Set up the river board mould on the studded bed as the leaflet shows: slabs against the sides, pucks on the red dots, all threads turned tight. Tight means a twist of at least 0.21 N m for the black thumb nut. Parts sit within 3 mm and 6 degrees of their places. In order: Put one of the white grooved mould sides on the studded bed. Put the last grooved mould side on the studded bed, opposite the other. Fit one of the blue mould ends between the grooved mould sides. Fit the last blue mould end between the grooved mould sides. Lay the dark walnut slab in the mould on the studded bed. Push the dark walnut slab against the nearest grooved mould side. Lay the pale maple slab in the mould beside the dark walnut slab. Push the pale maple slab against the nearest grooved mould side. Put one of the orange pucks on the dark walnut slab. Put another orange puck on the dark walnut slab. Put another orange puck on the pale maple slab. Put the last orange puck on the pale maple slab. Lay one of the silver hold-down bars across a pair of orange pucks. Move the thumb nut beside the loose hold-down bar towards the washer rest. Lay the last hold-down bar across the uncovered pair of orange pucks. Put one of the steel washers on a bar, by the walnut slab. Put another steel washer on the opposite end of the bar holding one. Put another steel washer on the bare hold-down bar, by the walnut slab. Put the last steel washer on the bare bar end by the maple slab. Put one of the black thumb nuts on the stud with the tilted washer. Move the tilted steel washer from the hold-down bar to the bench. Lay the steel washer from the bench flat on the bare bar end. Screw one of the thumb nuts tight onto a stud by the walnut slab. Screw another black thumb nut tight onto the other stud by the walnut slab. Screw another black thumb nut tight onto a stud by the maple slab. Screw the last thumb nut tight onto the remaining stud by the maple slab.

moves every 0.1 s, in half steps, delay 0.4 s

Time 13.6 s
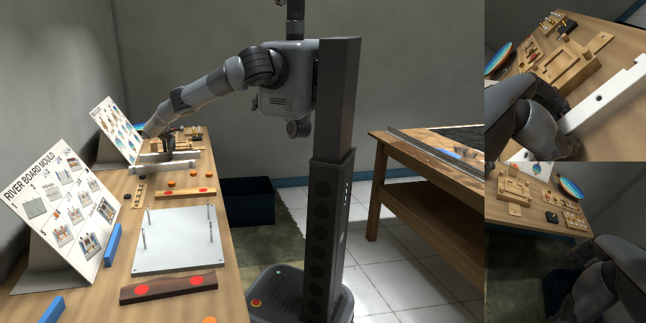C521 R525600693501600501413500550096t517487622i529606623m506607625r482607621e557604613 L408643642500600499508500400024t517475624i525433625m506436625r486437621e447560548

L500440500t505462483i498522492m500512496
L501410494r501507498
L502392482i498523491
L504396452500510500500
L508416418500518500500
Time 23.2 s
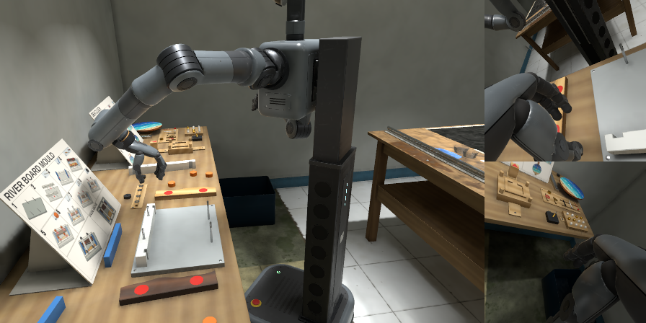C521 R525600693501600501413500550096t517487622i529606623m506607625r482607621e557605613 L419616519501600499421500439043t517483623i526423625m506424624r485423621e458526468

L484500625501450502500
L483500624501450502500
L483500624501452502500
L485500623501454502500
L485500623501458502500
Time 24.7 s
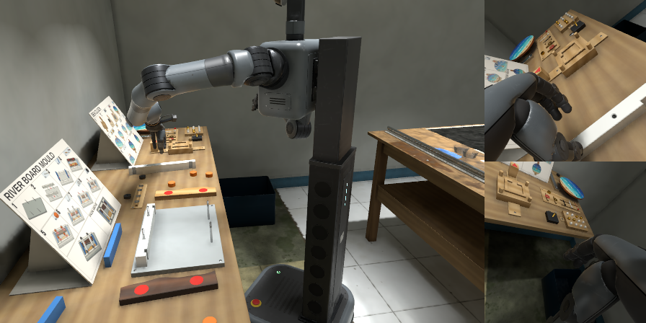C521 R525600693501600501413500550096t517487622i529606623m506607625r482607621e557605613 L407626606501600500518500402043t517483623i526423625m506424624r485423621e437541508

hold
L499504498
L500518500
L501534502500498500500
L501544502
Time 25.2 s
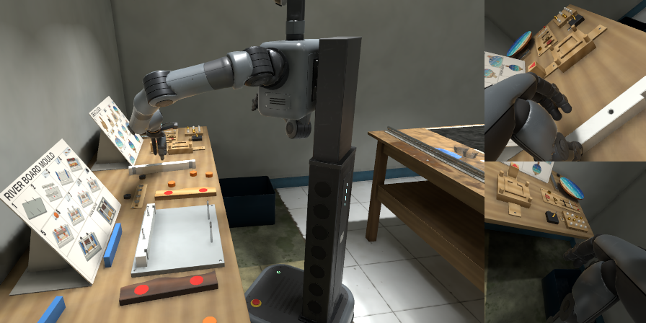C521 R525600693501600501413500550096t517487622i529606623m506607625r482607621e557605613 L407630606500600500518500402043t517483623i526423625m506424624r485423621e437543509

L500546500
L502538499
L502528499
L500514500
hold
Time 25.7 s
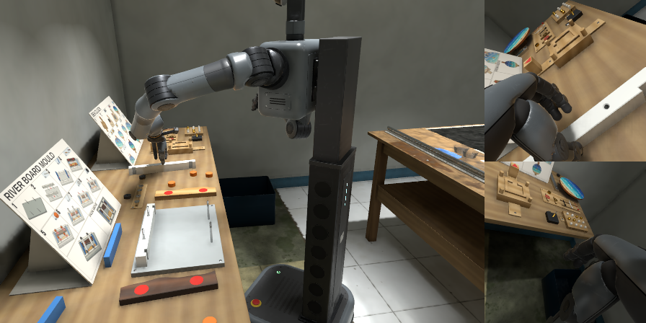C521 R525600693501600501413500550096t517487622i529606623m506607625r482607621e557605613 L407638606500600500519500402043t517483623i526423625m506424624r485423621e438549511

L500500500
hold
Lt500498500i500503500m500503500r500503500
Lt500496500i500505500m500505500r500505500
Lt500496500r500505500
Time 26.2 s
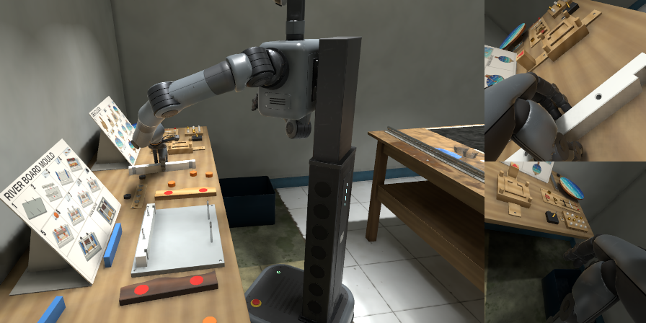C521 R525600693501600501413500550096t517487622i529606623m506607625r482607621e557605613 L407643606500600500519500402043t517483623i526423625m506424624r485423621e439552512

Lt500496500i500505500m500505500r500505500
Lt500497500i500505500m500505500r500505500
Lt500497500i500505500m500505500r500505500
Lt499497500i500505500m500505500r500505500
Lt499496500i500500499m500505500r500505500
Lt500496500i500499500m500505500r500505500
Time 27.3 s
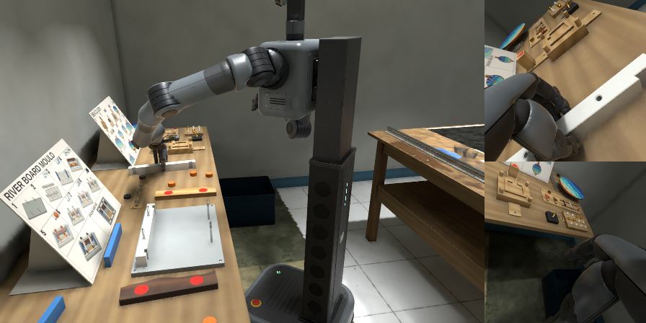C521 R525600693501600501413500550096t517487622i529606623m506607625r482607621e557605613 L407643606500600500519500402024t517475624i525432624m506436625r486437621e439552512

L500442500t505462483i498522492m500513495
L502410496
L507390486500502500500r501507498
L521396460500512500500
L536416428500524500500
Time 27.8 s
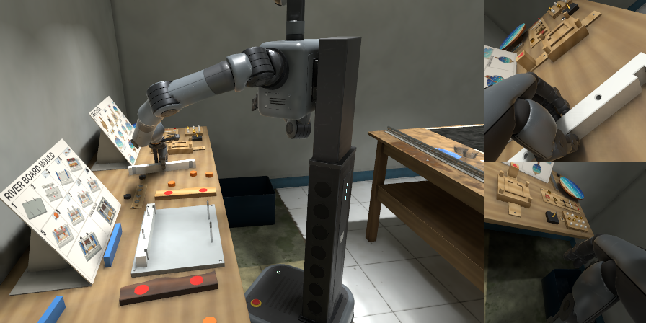C521 R524600693501600501413500550096t517487622i529606623m506607625r482607621e557605613 L407640606500600500519500402019t517472623i525436624m506436624r486438621e438547510

L548450401499532498500
L553480388499536498500
L555496384499540498500
L557500386499542498500
L557500386499544498500
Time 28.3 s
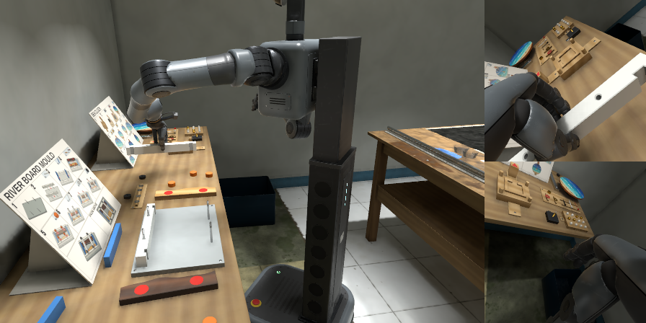C521 R525601693501600500413500550096t517487622i529606623m506607625r482607621e557605614 L413615595499600501507501400019t517472623i525436624m506437625r486438621e441532492

L555500384499548498500
L555500384500550500500
L557502383500550500500
L557502383499550498500
L555500384499550498500
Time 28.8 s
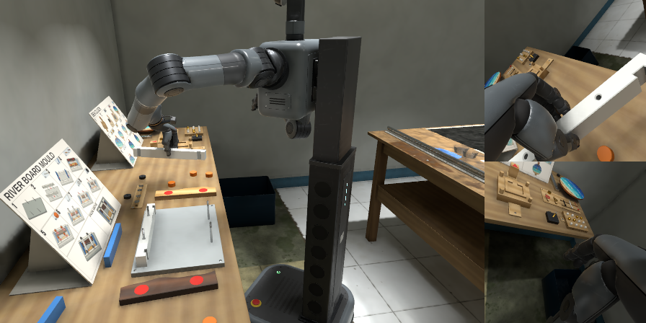C521 R524600693501600500413500550096t517487622i529606623m506607625r482607621e557605614 L428614563499600500469500405019t517472623i525436624m506437625r486438621e455527471

L557500386499550498500
L557502383497548499500
L557502383497548499500
L557500383499546498500
L557500383499544498500e544458495
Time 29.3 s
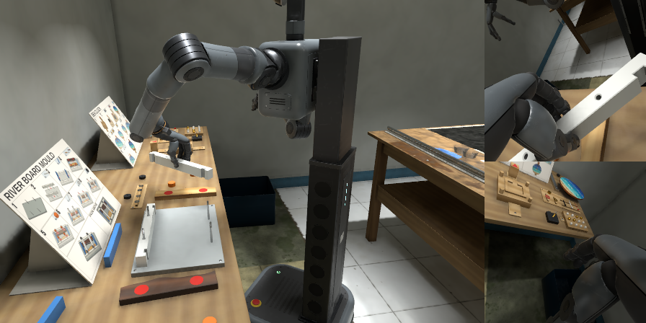C521 R524600693501600501413500550096t517487622i529606623m506607625r482607621e557605613 L443614532499600501430500429019t517472623i525436624m506437625r486438621e469514462

L557500386499542498500
L553500391499536498500
L552502397499532498500
L544506411499526498500t503462483m500512495
L535512429499518498500
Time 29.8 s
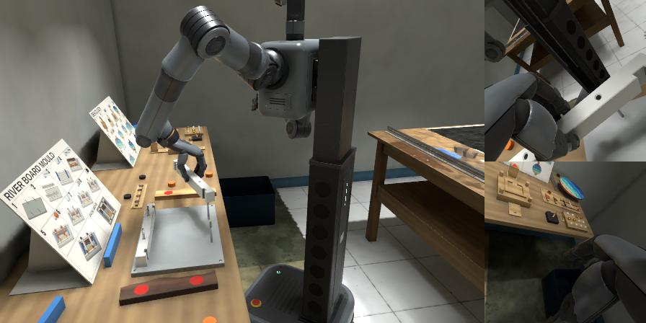C521 R524600693501600501413500550096t517487622i529606623m506607625r482607621e557604613 L459614501499600501407499465019t517472623i525436624m506437625r486438621e481501460

L522520454497510499500
L511526476497506499500
L504518492
hold
L500498500
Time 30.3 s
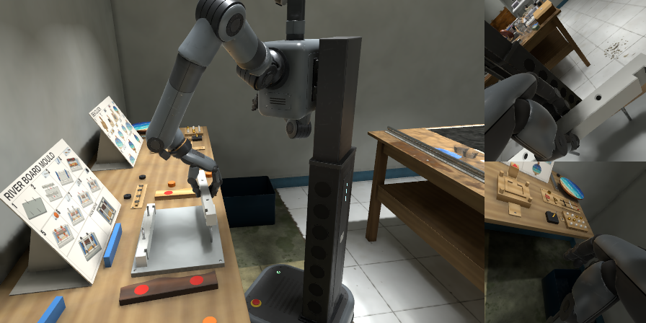C521 R525600692501600501413500550096t517487622i529606623m506607625r482607621e557604613 L471616477500600501401500487019t517473623i525436624m506437625r486438621e486495461

hold
hold
L504502502
L505504504497502499500
L504502502
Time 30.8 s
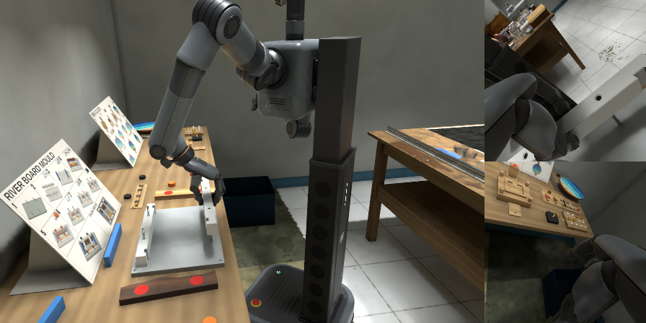C521 R525600693501600501413500550096t517487622i529606623m506607625r482607621e557604613 L471619475500600500401500489019t516473623i525436624m506437625r486438621e485497461

hold
hold
L501500502
L501504502
L502506499
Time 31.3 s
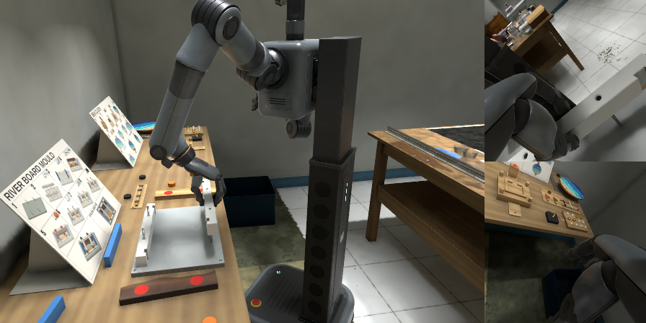C521 R525600693501600501413500550096t517487622i529606623m506607625r482607621e557604613 L472620476500600498400500490019t516473623i525436624m506437625r486438621e484497461

L502508499
L500508500
L500510500
L500510500
L500508500t505462483r501508497
hold
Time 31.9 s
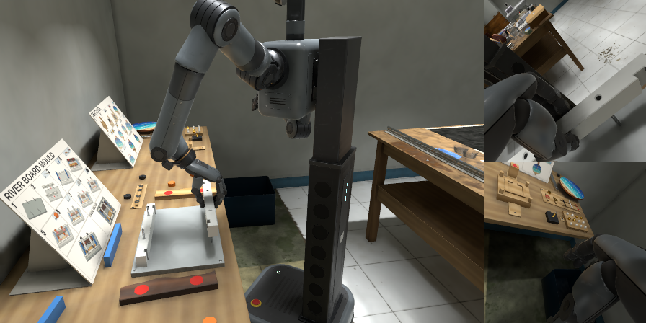C521 R524600693501600501413500550096t517487622i529606623m506607625r482607621e557604613 L472622476500600499400500490019t516473623i525436624m506437625r486438621e483499461

hold
hold
hold
L501514502
L500532500
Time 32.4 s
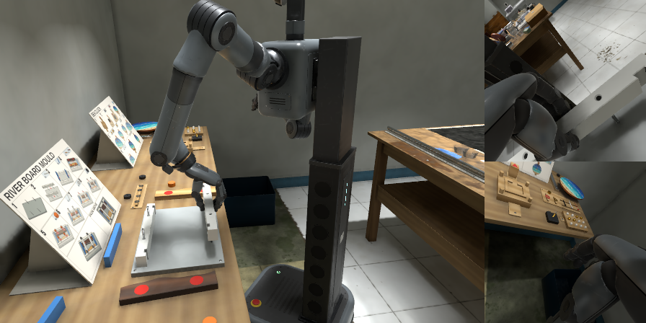C521 R524600693501600501413500550096t517487622i529606623m506607625r482607621e557604613 L472624476500600498400500490019t517473623i525436624m506437625r486438621e482500460

L500538500
L500536500
L501532502
L501528502
L502522499
L502518499
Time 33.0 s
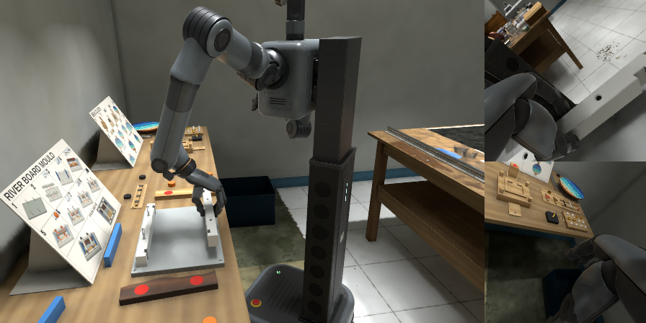C521 R524600692501600501413500550096t517487622i529606623m506607625r482607621e557604613 L472631476500600499400500490019t517473623i525436624m506437625r486438621e477506460

L501514502
L501510502
hold
hold
L500498500
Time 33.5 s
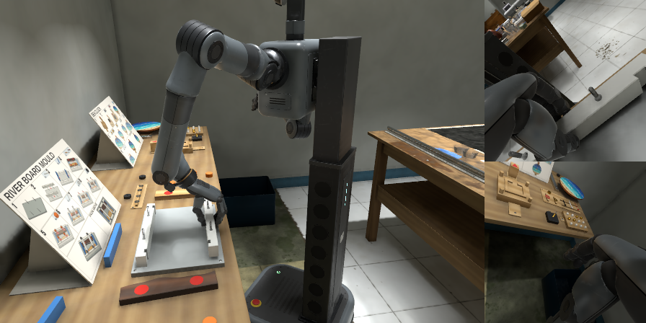C521 R524600693501600501413500550096t517487622i529606623m506607625r482607621e557604613 L472638476500600498400500490019t517473623i525436624m506437625r486438621e474512459

hold
hold
hold
L501500502t502476492i499513496m500507497r500504498
Lt500496499i500502499m500501499r500501500
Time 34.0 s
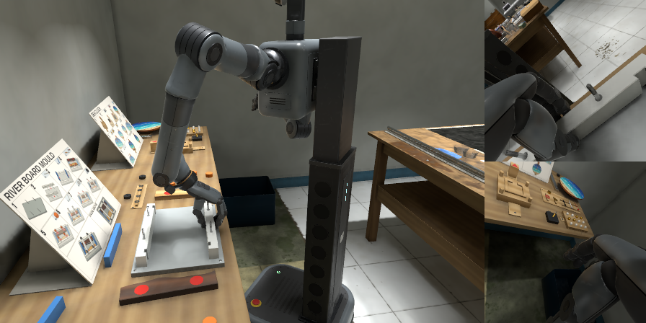C521 R525600693501600501413500550096t517487622i529606623m506607625r482607621e557604613 L472639476500600498400500490020t517473623i525436624m506437625r486438621e474512459

Lt500501500i500499500m500499500r500499500
L500500500t500501500i500498500m500498500r500498500
Lt500501500i500498500m500498500r500498500
Lt500501500i500498500m500497500r500497500
Lt500506500i501493500m500493500r499491500
Lt500507500i501492500m500491500r499489500
Lt500504500r499492500
Lm500497500
hold
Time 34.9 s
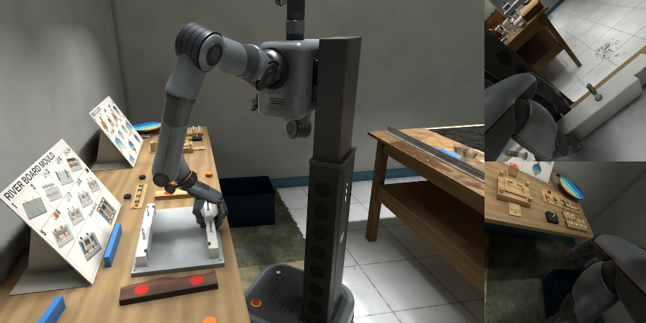C521 R525600693501600501413500550096t517487622i529606623m506607625r482607621e557604613 L472639476500600498400500490027t517476624i525433625m506433625r486435621e474512459

hold
L500492500
L500474500
L500456500
L502438499
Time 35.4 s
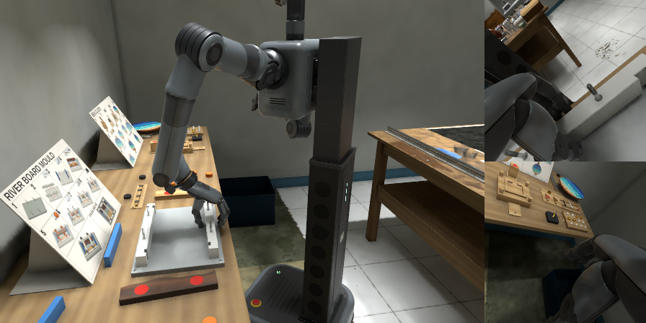C521 R525600693501600501413500550096t517487622i529606623m506607625r482607621e557604613 L472639476500600498400500490040t517482624i526425625m506425625r485425621e474512459

L502432499
L500438500
L500448500
L500460500
L500472500
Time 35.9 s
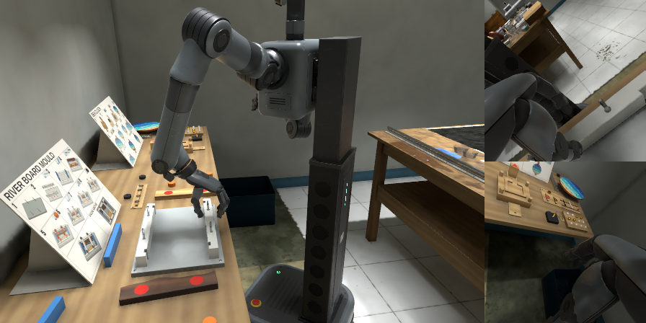C521 R525600693501600501413500550096t517487622i529606623m506607625r482607621e557604613 L472626476500600498400500490040t517482624i526425625m506425625r485425621e481501460

L499486498
hold
hold
hold
B500500501
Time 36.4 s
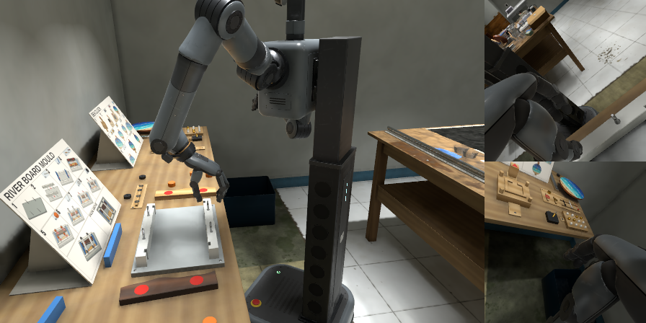C521 R525600693501600501413500550096t517487622i529606623m506607625r482607621e557604613 L472616476500600499400500490040t517482624i526425625m506425625r485425621e486494462

B500500507
B500500516
B500500527
R499500498 B500500536
L502500499 B500500544
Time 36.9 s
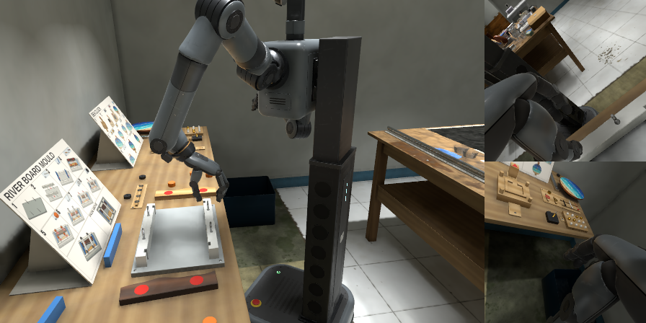C521 R524600692501600501413500550096t517487622i529606623m506607625r482607621e556604613 L473616475500600498401500490040t517482624i526425625m506425625r485425621e487494462

R499500498 L502500499 B500500551
L502500499 B500500558
B500500564
R499498498 B500500569
L502500499 B500500574
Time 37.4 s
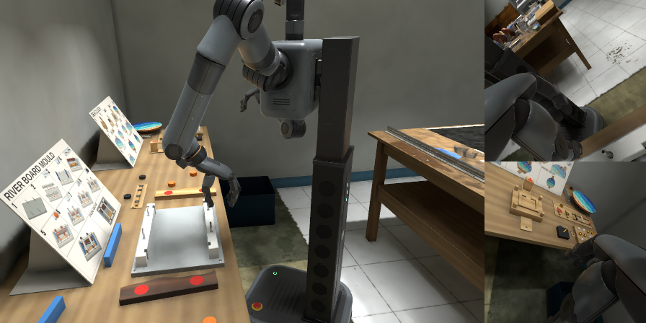C521 R505600687501600501407500537096t517487622i529606623m506607625r482607621e548604613 L485616465500600498403500476040t517482624i526425625m506425625r485425621e501494453

B500500577
R500500500 B500500580
B500500581
B500500582
B500500580
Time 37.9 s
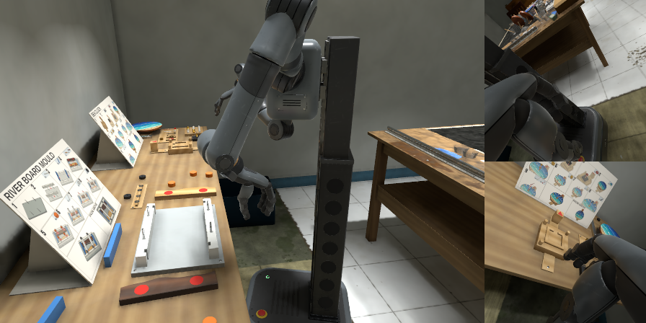C521 R472600669500600501401500511096t517487622i529606623m506607625r482607621e534604610 L513616450501600499413500451040t517482624i526425625m506425625r485425621e531494443

B500500578
B500500575
B500500571
B500500565
B500500558
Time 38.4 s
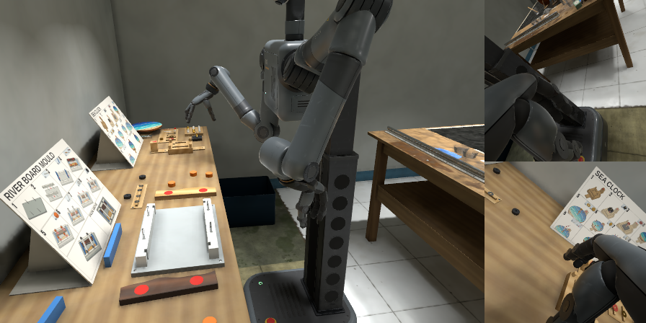C521 R443600639500600501402500481096t517487622i529606623m506607625r482607621e519604601 L547616442501600499432500427040t517482624i526425625m506425625r485425621e567494442

R499500503 B500500551
L498500501 B500500544
B500500536
R501500502 B500500527
B500500517
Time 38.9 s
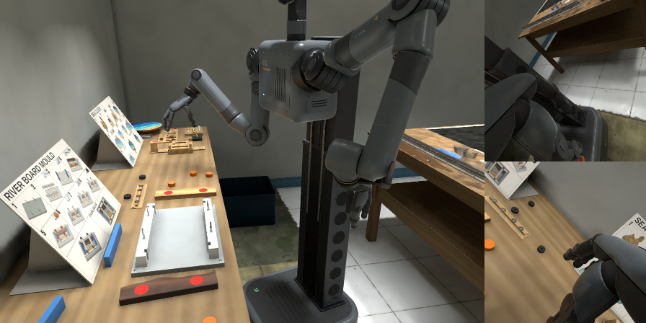C521 R427600611500600501409500458096t517487622i529606623m506607625r482607621e510604592 L575616444501600499451500413040t517482624i526425625m506425625r485425621e594494448

L497500499 B500500508
R499502503 B505500502
B518500499
B533500499
B545500499
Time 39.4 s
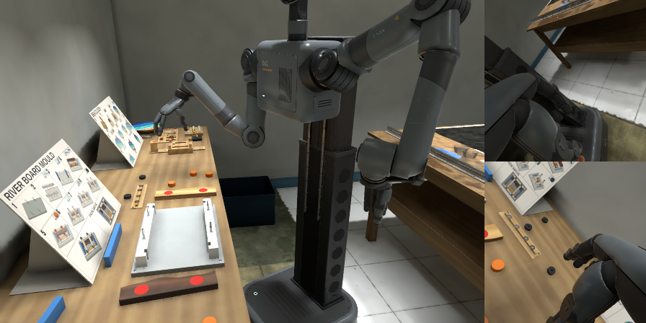C521 R423600599500600501414500450096t517487622i529606623m506607625r482607621e507604588 L585616447501600499459500409040t517482624i526425625m506425625r485425621e604494452

B553500500
B556500500
B553500500
L504498502 B544500500
B532500500
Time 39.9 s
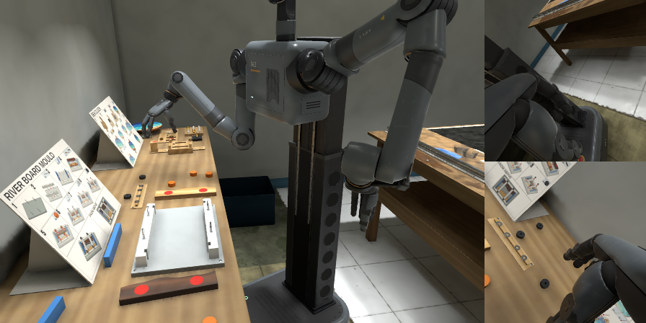C521 R406601590500600501414500450096t517487622i529606623m506607625r482607621e491604578 L568616437501600499459500409040t517482624i526425625m506425625r485425621e587494442

B517500500
B505500495
B500500483
R506496506 B499500465
L496500501500502500500 B499500448
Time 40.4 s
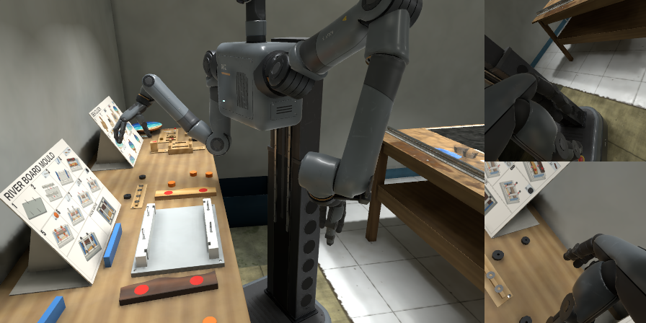C521 R387601579500600501414501450096t517487622i529606623m506607625r482607621e473604568 L550616426502600500459500409040t517482624i526425625m506425625r485425621e569494432

B500500437
R497502502 B500500433
B500500433
L503498501 B500500438
B500500447
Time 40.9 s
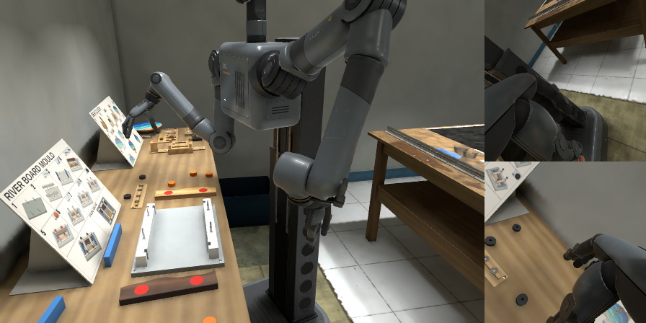C521 R396600598500600501407500463096t517487622i529606623m506607625r482607621e478604574 L534616423501600499446500416040t517482624i526425625m506425625r485425621e554494426

R499500498 B500500461
R498500497 B500500477
L502502499
R501500497 L504500499
L504500499
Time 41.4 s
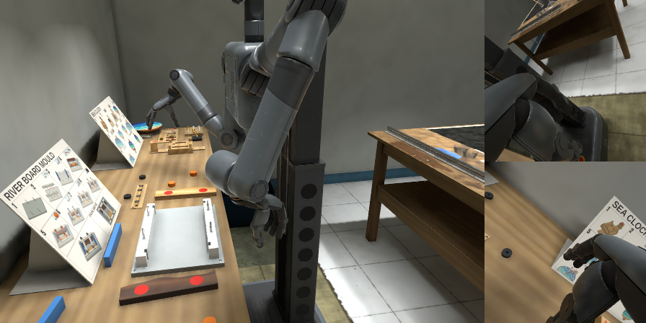C521 R411600623500600501401500483096t517487622i529606623m506607625r482607621e487604583 L509616423501600499429500430040t517482624i526425625m506425625r485425621e529494421

R500500500
hold
hold
hold
hold
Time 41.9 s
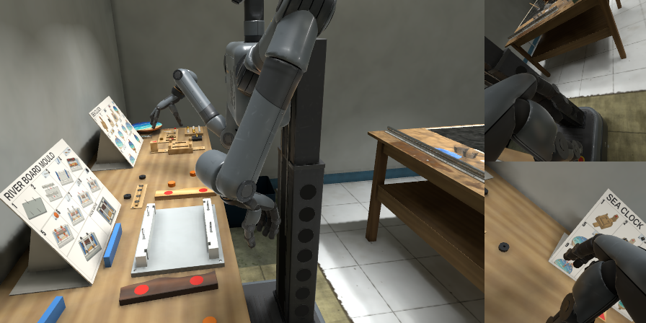C521 R412600624500600501401500485096t517487622i529606623m506607625r482607621e487604583 L508616423501600499428500431040t517482624i526425625m506425625r485425621e527494421

L473500492500490500500t500495500i500504500m500504500r500504500
L442500481500478500500t501490498i500505499m500503499
L415500470500464500500t500498500i500501500m500502500r500502500
L399500463500454500500t500495500i500503500m500502500r500501500
L395500464501448502500t501483496i499509498m500505499
L399500466501444502500t500498500i500501500m500501500
